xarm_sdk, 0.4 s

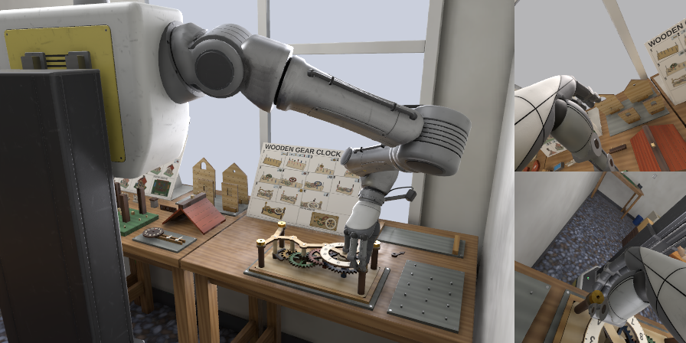R 358 -473 98, 0 0 -100, -94 34 0, 20, tips 16 34 134, 26 70 136, 7 70 136, -11 44 71. L 649 201 370, 0 0 -100, -100 0 0, 104, tips 9 10 133, 25 -112 135, 6 -113 135, -11 -113 131. Base. Camera -565 -525 607, 90 32 -29, 33 -94 -2
right.set_servo_cartesian([357.6, -472.9, 97.8, -179.7, -0.1, -109.9])
right.set_gripper_position(167)
right.move_thumb(15.8, 33.6, 134.1)
right.move_index(25.6, 69.9, 135.7)
right.move_middle(6.8, 70.3, 135.7)
right.move_ring(-10.9, 43.7, 71.4)
left.set_servo_cartesian([648.7, 201.4, 370.0, 179.9, 0.1, -89.9])
left.set_gripper_position(850)
left.move_thumb(8.8, 9.9, 133.1)
left.move_index(24.9, -112.5, 134.8)
left.move_middle(6.5, -112.5, 135.3)
left.move_ring(-11.4, -113.2, 131.3)
base.move(0.0, 0.0, 0.0)

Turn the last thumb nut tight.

right.set_servo_cartesian([357.9, -473.6, 97.4, -179.9, -0.1, -112.4])
right.set_gripper_position(18)
right.move_thumb(17.0, 47.7, 130.0)
right.move_index(24.6, 59.4, 132.6)
right.move_middle(6.9, 61.2, 132.5)
right.move_ring(-10.9, 43.7, 68.4)
left.set_servo_cartesian([648.9, 201.1, 369.9, 179.9, 0.0, -89.9])
